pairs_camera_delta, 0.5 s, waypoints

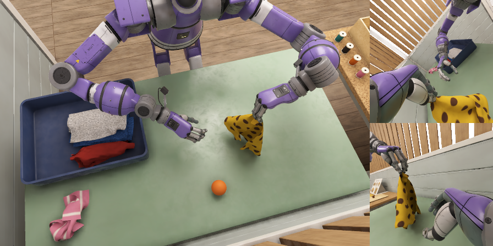R 56 14 951, 71 8 70, 48 67 -57, 41, tips 15 19 124, 21 75 126, 4 74 125, -12 75 122. L 243 -30 823, -21 61 77, 94 -8 32, 0, tips 14 -44 124, 23 -52 126, 3 -48 126, -12 -47 121. Base. Camera 1040, 1 -37 -93

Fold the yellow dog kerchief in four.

R: position x=+2 y=+6 z=-1 rotation rx=+11.6 ry=+11.2 rz=+3.2 grip=+1 thumb thumb_x=+0 thumb_y=+0 thumb_z=+0 middle middle_x=+0 middle_y=-1 middle_z=-1 ring ring_x=+0 ring_y=-1 ring_z=+0 | L: position x=+0 y=-37 z=-41 rotation rx=-4.3 ry=-1.1 rz=+2.5 thumb thumb_x=+5 thumb_y=-28 thumb_z=-14 index index_x=-4 index_y=+19 index_z=-9 middle middle_x=+2 middle_y=+10 middle_z=-5 ring ring_x=+0 ring_y=+0 ring_z=+0 | base forward=+0 left=+0 turn_left=+0.0
